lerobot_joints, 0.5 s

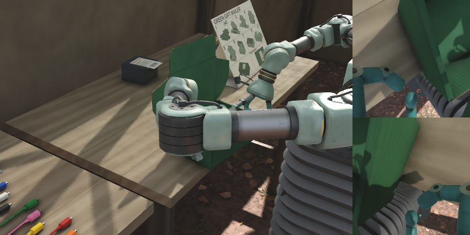R joints 83 57 -101 120 -114 60 -27, 437 -175 808, 13 42 -90, -25 -86 -44, 84, tips 0 -112 126, 17 10 108, -17 10 108. L joints 89 47 -101 109 -107 71 -49, 475 154 832, 4 -34 -94, 0 -94 34, 84, tips 0 112 126, 16 -9 108, -16 -10 108. Torso joints 297. Base. Camera -68 1107 1539, 46 -75 -48, -84 -55 5
{"right_j1.pos": 83.3, "right_j2.pos": 56.8, "right_j3.pos": -101.3, "right_j4.pos": 120.2, "right_j5.pos": -114.0, "right_j6.pos": 60.2, "right_j7.pos": -26.5, "right_grip.pos": 59, "right_thumb_x.pos": 0.0, "right_thumb_y.pos": -111.5, "right_thumb_z.pos": 126.4, "right_index_x.pos": 16.5, "right_index_y.pos": 9.8, "right_index_z.pos": 107.9, "right_middle_x.pos": -16.7, "right_middle_y.pos": 9.8, "right_middle_z.pos": 107.9, "left_j1.pos": 89.0, "left_j2.pos": 46.8, "left_j3.pos": -101.0, "left_j4.pos": 109.4, "left_j5.pos": -106.8, "left_j6.pos": 71.3, "left_j7.pos": -49.2, "left_grip.pos": 59, "left_thumb_x.pos": 0.0, "left_thumb_y.pos": 111.9, "left_thumb_z.pos": 125.9, "left_index_x.pos": 16.3, "left_index_y.pos": -9.5, "left_index_z.pos": 108.1, "left_middle_x.pos": -16.2, "left_middle_y.pos": -9.7, "left_middle_z.pos": 108.3, "t1.pos": 297.0, "forward.pos": 0.0, "left.pos": 0.0, "turn_left.pos": 0.0}

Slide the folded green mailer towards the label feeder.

{"right_j1.pos": 82.2, "right_j2.pos": 57.1, "right_j3.pos": -102.4, "right_j4.pos": 119.7, "right_j5.pos": -115.8, "right_j6.pos": 60.6, "right_j7.pos": -26.7, "right_grip.pos": 59, "right_thumb_x.pos": 0.0, "right_thumb_y.pos": -111.2, "right_thumb_z.pos": 126.6, "right_index_x.pos": 17.0, "right_index_y.pos": 9.2, "right_index_z.pos": 108.3, "right_middle_x.pos": -16.9, "right_middle_y.pos": 9.9, "right_middle_z.pos": 108.1, "left_j1.pos": 82.0, "left_j2.pos": 49.4, "left_j3.pos": -99.7, "left_j4.pos": 104.9, "left_j5.pos": -103.0, "left_j6.pos": 65.3, "left_j7.pos": -53.6, "left_grip.pos": 59, "left_thumb_x.pos": 0.0, "left_thumb_y.pos": 112.1, "left_thumb_z.pos": 125.7, "left_index_x.pos": 16.4, "left_index_y.pos": -9.7, "left_index_z.pos": 108.3, "left_middle_x.pos": -16.6, "left_middle_y.pos": -9.4, "left_middle_z.pos": 108.2, "t1.pos": 297.0, "forward.pos": -0.1, "left.pos": 0.0, "turn_left.pos": 0.0}
